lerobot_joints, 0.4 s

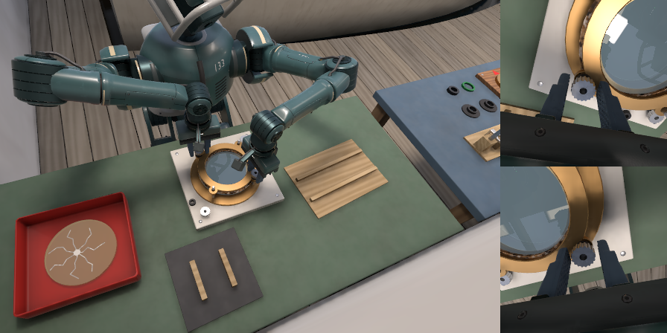R joints 136 25 -110 123 -53 72 88, 301 -63 942, 0 -1 -100, -6 -100 1, 35. L joints 113 25 -97 99 -69 90 -9, 428 65 940, 0 0 -100, -99 -16 0, 35. Torso joints 259. Base. Camera 787 -193 1652, -45 30 -84, 39 91 11
{"right_j1.pos": 135.5, "right_j2.pos": 25.4, "right_j3.pos": -110.4, "right_j4.pos": 123.4, "right_j5.pos": -53.4, "right_j6.pos": 72.2, "right_j7.pos": 87.5, "right_grip.pos": 32, "left_j1.pos": 112.8, "left_j2.pos": 25.3, "left_j3.pos": -97.4, "left_j4.pos": 98.5, "left_j5.pos": -69.2, "left_j6.pos": 89.9, "left_j7.pos": -9.0, "left_grip.pos": 32, "t1.pos": 258.6, "forward.pos": 0.0, "left.pos": 0.0, "turn_left.pos": 0.0}

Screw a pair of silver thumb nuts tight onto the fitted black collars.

{"right_j1.pos": 126.3, "right_j2.pos": 28.0, "right_j3.pos": -101.3, "right_j4.pos": 123.6, "right_j5.pos": -59.4, "right_j6.pos": 79.3, "right_j7.pos": 36.2, "right_grip.pos": 32, "left_j1.pos": 118.1, "left_j2.pos": 24.4, "left_j3.pos": -104.1, "left_j4.pos": 98.3, "left_j5.pos": -64.7, "left_j6.pos": 85.1, "left_j7.pos": 45.4, "left_grip.pos": 32, "t1.pos": 258.3, "forward.pos": 0.0, "left.pos": 0.0, "turn_left.pos": 0.0}
